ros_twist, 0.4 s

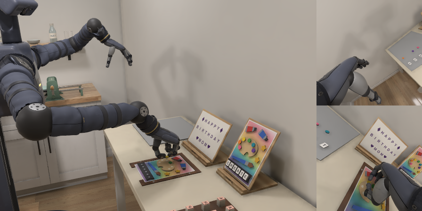R 550 -407 16, 0 1 -100, 100 4 0, 2, tips 17 34 106, 19 57 108, 7 45 63, -10 42 56, -22 42 51. L 498 168 280, 0 0 -100, -100 0 0, 96, tips 15 12 123, 21 -106 124, 4 -106 125, -13 -107 122, -28 -104 102. Camera 254 -1282 495, 28 91 -29, 95 -30 -4

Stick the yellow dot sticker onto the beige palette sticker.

right_twist: {linear: {x: -0.001, y: 0.000, z: -0.021}, angular: {x: 0.00, y: 0.00, z: 0.00}}
right_gripper: {position: 0.000}
right_thumb: {thumb_x: 0.000, thumb_y: 0.000, thumb_z: 0.000}
right_index: {index_x: 0.000, index_y: 0.000, index_z: 0.000}
right_middle: {middle_x: 0.000, middle_y: 0.000, middle_z: 0.000}
right_ring: {ring_x: 0.000, ring_y: 0.000, ring_z: 0.000}
right_little: {little_x: 0.000, little_y: 0.000, little_z: 0.000}
left_twist: {linear: {x: 0.000, y: 0.000, z: 0.000}, angular: {x: 0.00, y: 0.00, z: 0.00}}
left_gripper: {position: 0.096}
left_thumb: {thumb_x: 0.000, thumb_y: 0.000, thumb_z: 0.000}
left_index: {index_x: 0.000, index_y: 0.000, index_z: 0.000}
left_middle: {middle_x: 0.000, middle_y: 0.000, middle_z: 0.000}
left_ring: {ring_x: 0.000, ring_y: 0.000, ring_z: 0.000}
left_little: {little_x: 0.000, little_y: 0.000, little_z: 0.000}
